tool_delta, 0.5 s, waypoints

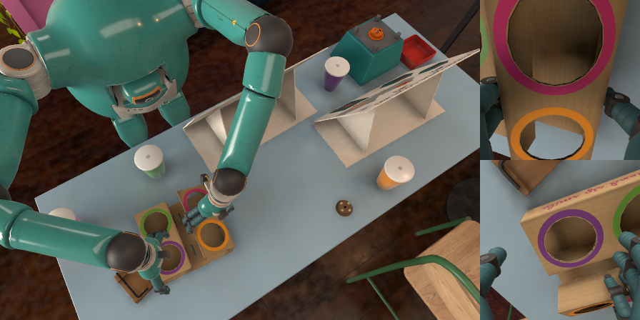R -201 856 120, 7 100 6, -17 -5 98, 118, tips 0 -68 145, 12 70 147, -12 66 146. L -101 892 236, -31 94 -14, 85 34 40, 83, tips 0 50 146, 12 -51 147, -12 -51 147. Base. Camera 1706, -1 90 43, 100 1 0

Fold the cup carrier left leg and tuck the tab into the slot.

R489484493497496542501t500500500i500498500m500501500 L500500501501500499486t500489500i500505500m500507500 B500500500
